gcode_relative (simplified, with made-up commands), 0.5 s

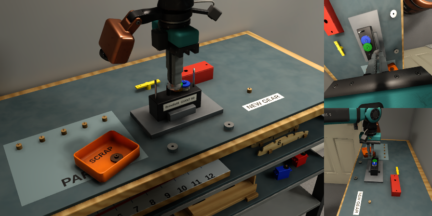R 606 428 136, -1 0 -100, -100 -4 1, 8. Camera 6 755 520, 74 -36 -56, -45 -89 -2

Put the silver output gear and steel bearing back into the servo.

G91 G1 X11.0 Y-0.1 Z0.2 A0.0 B0.0 C0.0 S0.0
